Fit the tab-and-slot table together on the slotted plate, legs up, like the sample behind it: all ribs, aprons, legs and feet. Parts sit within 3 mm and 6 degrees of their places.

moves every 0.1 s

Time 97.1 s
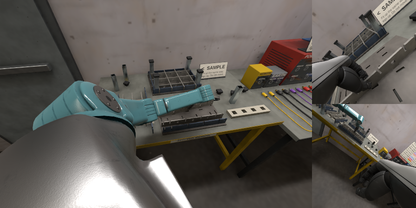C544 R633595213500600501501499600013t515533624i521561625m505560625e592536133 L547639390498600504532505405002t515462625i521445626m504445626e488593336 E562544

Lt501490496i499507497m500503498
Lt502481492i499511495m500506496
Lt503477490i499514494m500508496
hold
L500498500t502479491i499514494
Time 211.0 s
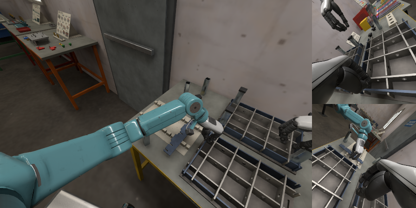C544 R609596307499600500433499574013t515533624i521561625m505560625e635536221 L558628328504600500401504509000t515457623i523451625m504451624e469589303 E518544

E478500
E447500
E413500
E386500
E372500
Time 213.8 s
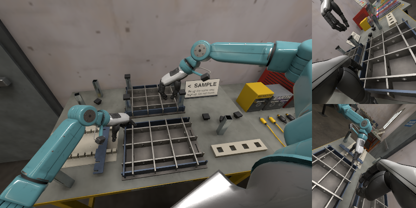C544 R515596362499600500400499497013t515533624i521561625m505560625e596536325 L465628337503600503428504431071t515512623i516396624m506457574e423587253 E469544

Le478478506
Le480476507
Le483475507
L500500500e486473508
Le488473508
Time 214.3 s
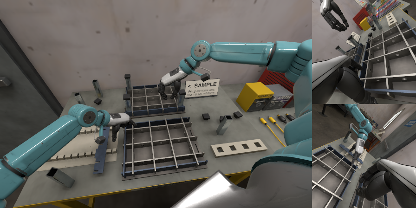C544 R515596362499600500400499497013t515533624i521561625m505560625e596536325 L465628337503600503428504431071t515512623i516396624m506457574e413574256 E469544

Le491472509
Le494472509
Le496472509
Le499472509
Lt500495502i500502501e501473508
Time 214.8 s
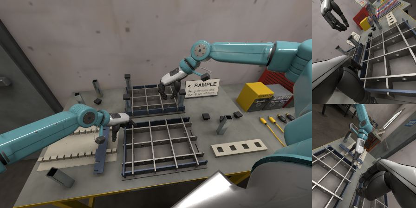C544 R515596362499600500400499497013t515533624i521561625m505560625e596536325 L465628337503600503428504431071t515512623i516396624m506457574e410559261 E469544

L499499499500498500500t500489502i500508501e501477506
L497500498499494500500t500489501i500512501
L496501496499488500500t500488500i499512496
L493503493499482500500i499510491e495481501
L492503490499478500500i500511484e489492494
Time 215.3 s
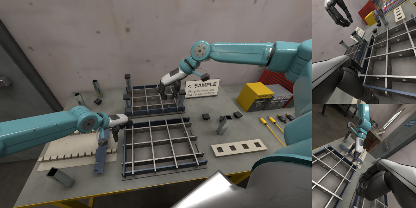C544 R515596362499600500400499497013t515533624i521561625m505560625e596536325 L463628335502600503440504420046t515496626i515414621m506457574e409549263 E469544

L492503490499474499500t500500497i501509486e485512488
L491503491500471499500t500495493i500503493
L489503491500469500500t501489485i501501497
L488503491500468500500t501489486i500500499
L488503490500467500500t501494499i501505498m500500499
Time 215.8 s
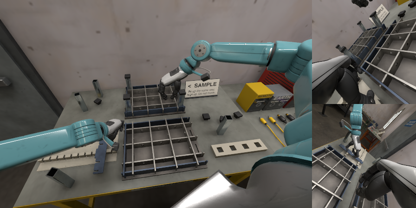C544 R515596362499600500400499497013t515533624i521561625m505560625e596536325 L458630330502600503487503401031t516485612i516422608m506457574e404557257 E469544

L488504489500467500500t499505504i500501500m500500499e503515497
L489504489499467500500t499500495m500499500e507512501
L489504490499468500500t499498496i500502499m500500499e509512503
L489504489499468500500t500492497i501507498m500500497e511513503
L489504489499467500500t500500498i500499500m500500501e512512504
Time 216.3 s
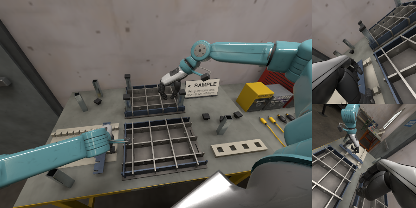C544 R515596362499600500400499497013t515533624i521561625m505560625e596536325 L452632324501600503544502410026t516483610i517427606m506456573e406565256 E469544

L489504489499467500500t500501496i499496501e514512505
L489505489499468500500m500500502e515512505
L488505489499468500500e515509505
L488504489499468500500e515507506
L489504489499467500500e515508505
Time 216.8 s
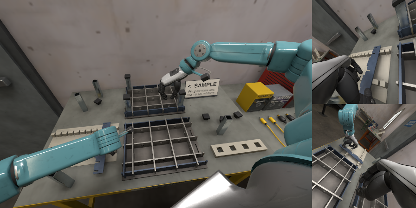C544 R515596362499600500400499497013t515533624i521561625m505560625e596536325 L446634318500600502587501450029t516484607i516423607m506456574e413570258 E469544

L489504490499467500500e515510504
L490504491499468500500e516510504
L491504492499469500500
L492507492499474500500
L492511493499480500500
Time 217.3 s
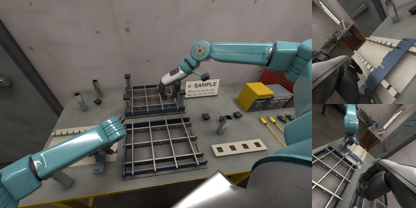C544 R515596362499600500400499497013t515533624i521561625m505560625e596536325 L441636313500600500600500504029t516483607i516423607m506456574e420575260 E469544

L494513495499489501500
L497513497
L499508499500500500500
L500503500
hold
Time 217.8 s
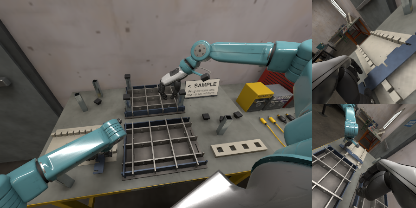C544 R515596362499600500400499497013t515533624i521561625m505560625e596536325 L439641312500600499599500514029t516483607i516423607m506456574e422578259 E469544

hold
L500501500
L500505499
L500509498501500500500
L500512498
L500512499
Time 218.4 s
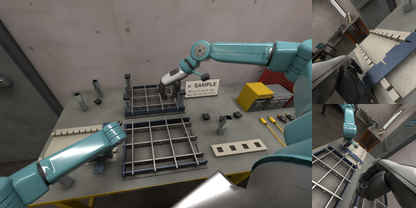C544 R515596362499600500400499497013t515533624i521561625m505560625e596536325 L439644311500600500599500514029t516483607i516423607m506456574e422580258 E469544

L500511500
L500509500
L500505500
L500502500
hold
Lt500498500i500503500
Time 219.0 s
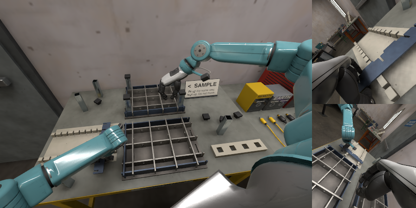C544 R515596362499600500400499497013t515533624i521561625m505560625e596536325 L439648311500600500599500514029t516483607i516423607m506456574e424581258 E469544

Lt501495500i501505500
hold
Lt501496500i501505500
Lt500502500i500505500
Lt500498499i500504499
Lt501488496i502511495m500500497
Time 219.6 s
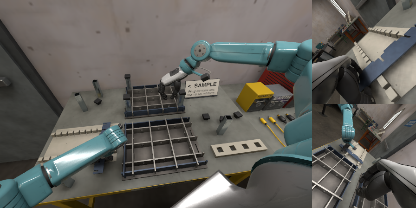C544 R515596362499600500400499497013t515533624i521561625m505560625e596536325 L439648311500600500599500514023t516481607i517429608m506456574e424581258 E469544

Lt502479493i503517491
Lt502478493i503519491m500500497
Lt502478493i504521491m500500497
Lt503477492m500500497
Lm500500497
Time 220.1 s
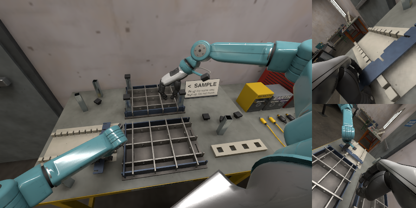C544 R515596362499600500400499497013t515533624i521561625m505560625e596536325 L439648311500600500599500514020t516478606i518430607m506456569e424581258 E469544

Li503521490m500500497
hold
Lm500500497
hold
Lt502477491m500500497
hold
